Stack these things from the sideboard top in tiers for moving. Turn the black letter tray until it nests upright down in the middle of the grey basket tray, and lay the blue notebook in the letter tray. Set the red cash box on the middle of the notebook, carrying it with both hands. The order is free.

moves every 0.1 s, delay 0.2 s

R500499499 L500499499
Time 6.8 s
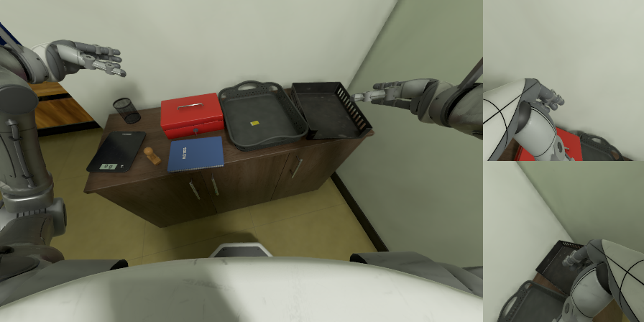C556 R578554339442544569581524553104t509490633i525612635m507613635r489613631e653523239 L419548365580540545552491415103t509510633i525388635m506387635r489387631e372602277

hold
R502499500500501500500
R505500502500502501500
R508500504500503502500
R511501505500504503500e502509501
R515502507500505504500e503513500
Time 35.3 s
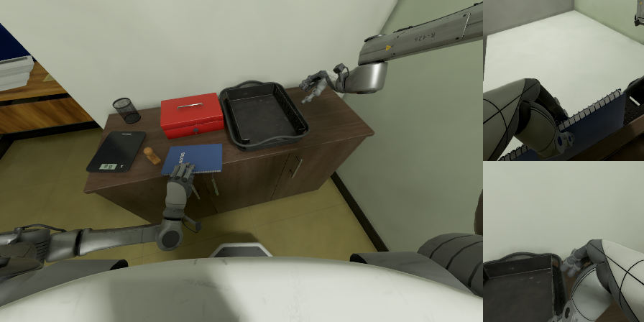C556 R566596404438576519519491598076t511504634i525597636m507597636r488598632e617505309 L454626331514526596495597475008t516463633i522439636m506439634r489440631e368606259

L505477516501500500500t502471488i501522490
L505480513t501472488i501523489
L503485509t501472488i497522489r500505498e501496511
L502492504t502469487i491515493m500508497r500509496e501496509
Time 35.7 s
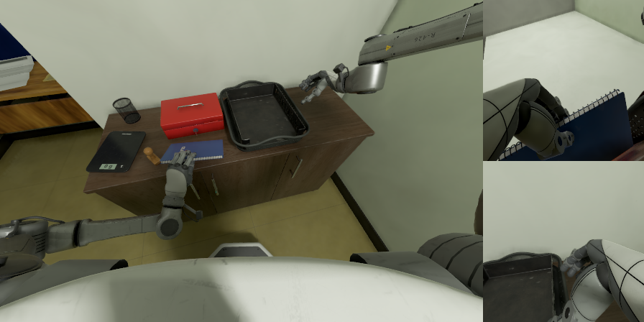C556 R566596404438576519519491598076t511504634i525597636m507597636r488598632e617505309 L456616337514525596495597475008t516463633i529440636m506439635r489439632e367604263

Lt502469487i493517492m500507497e501499504
Lt502470487i496520491r501506498
L499498499502500500500t502470487i497523489r500503499
Lt501470487r500504498
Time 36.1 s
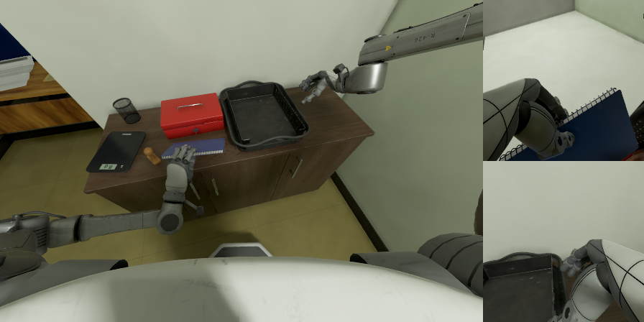C556 R566596404438576519519491598076t511504634i525597636m507597636r488598632e617505309 L457614339514525596495597475008t516463633i524438636m506439635r488441631e367602266

Lt502470487i492519491r500508496
L501497499t502468487i491515493r500510496
L501491499499500500500t502469487i493517492r500509496
L502481500497499500500t502470487i497522490r500504498
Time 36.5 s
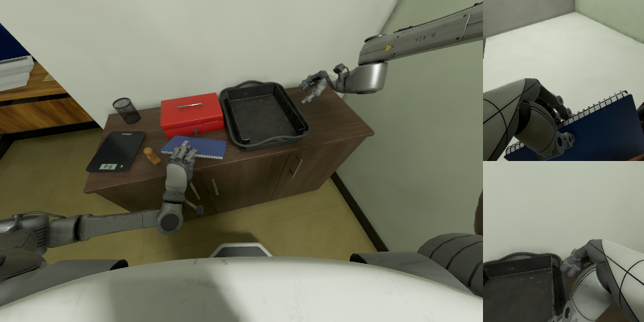C556 R566596404438576519519491598076t511504634i525597636m507597636r488598632e617505309 L457614339514524596495597476008t516464633i526440635m506439635r488439632e367602266

L502468501495498500500t502470487r501505498
L504457502494497500500t501470487r501504498e499493510
L509450506493496499500t501470487i504523489m500507496r500501500e505498519
L515451511492496499500t501470487i504523489e517505529
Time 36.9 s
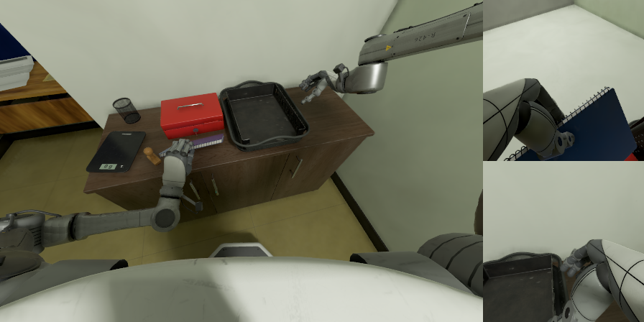C556 R566596404438576519519491598076t511504634i525597636m507597636r488598632e617505309 L457604340512531594496595470008t516463633i517438635m506440634r489444630e366601266

L525460519493496499500t500470487e532514541
L534471525495496499500t500470487i499521490r500505498e545518548
L540483530497496499500t500470487e552518548
L542491533498497499500t500470487e554514543
